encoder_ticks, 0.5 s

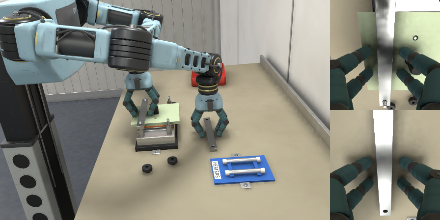R joints 85 18 -110 73 91 -68 55, 521 -80 15, 0 0 -100, 100 1 0, 37, tips 18 -26 131, 19 27 131, -19 27 131, -19 -26 131. L joints 72 12 -90 111 -108 93 100, 309 -41 84, 0 0 -100, 100 1 0, 37, tips 19 27 131, 19 -27 131, -19 -26 131, -19 26 131. Torso joints 778. Base. Camera 459 -1001 530, -7 90 -42, 99 4 -9
3011,2255,796,2883,3083,1277,2676,37,18,-26,131,19,27,131,-19,27,131,-19,-26,131,2865,2181,1019,3316,819,3102,3184,37,19,27,131,19,-27,131,-19,-26,131,-19,26,131,778,0,0,2048

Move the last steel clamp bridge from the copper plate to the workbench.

3009,2254,796,2880,3084,1278,2674,37,18,-26,131,19,27,131,-19,27,130,-19,-27,131,2864,2180,1017,3315,817,3100,3183,4,19,14,130,19,-12,130,-19,-12,129,-19,12,129,777,0,0,2048
